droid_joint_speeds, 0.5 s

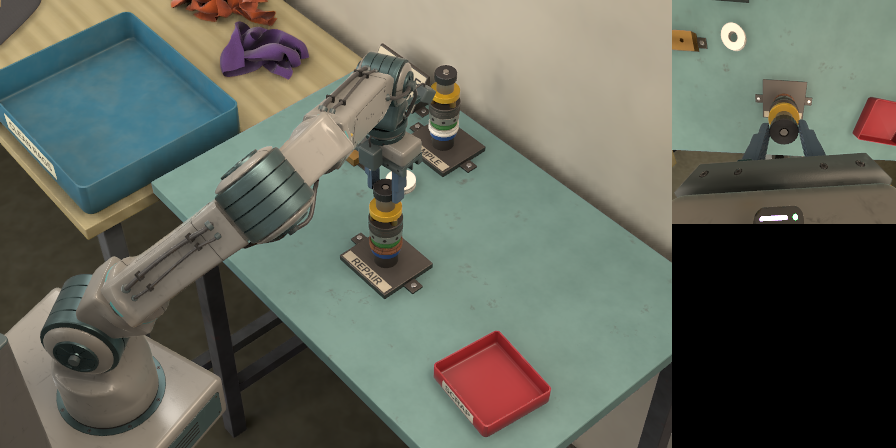R joints 68 43 71 96 -43 72 -160, 537 -195 185, 1 0 -100, -15 -99 0, 41. Torso joints 516. Camera -536 -871 1455, 55 40 -73, 55 -83 -4

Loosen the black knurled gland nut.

[-0.04, -0.06, -0.09, 0.00, 0.07, -0.05, 0.33, 0.51, -0.001]
